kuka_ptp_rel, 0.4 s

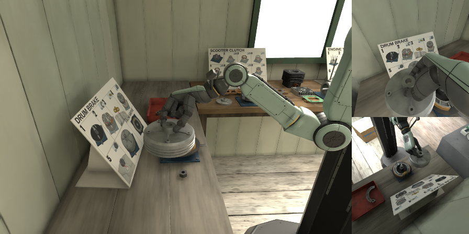R joints 32 -3 127 11 -72 44, 559 -199 210, 57 32 -75, 49 -87 0, 23, tips 19 27 148, 20 84 150, 8 54 75, -13 52 68. Torso joints 684. Camera 729 441 575, -25 -85 -45, -96 29 0

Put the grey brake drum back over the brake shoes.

PTP_REL {A1 12.65, A2 -1.31, A3 1.31, A4 4.11, A5 -1.06, A6 -3.89}
GRIP(7.9)
